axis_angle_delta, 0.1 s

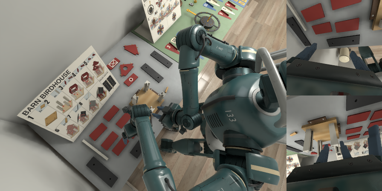R 345 35 138, 56 -25 -79, 41 91 0, 36. L 420 178 130, -7 30 -95, -78 -61 -14, 108. Base. Camera 443 249 819, -1 -38 -92, -97 -21 10

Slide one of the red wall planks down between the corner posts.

right position: 0.0 0.0 0.0
left position: 0.4 -1.2 -1.7; rotation: -0.54 -0.32 0.78 9.0
base: 0.0 0.0 0.0
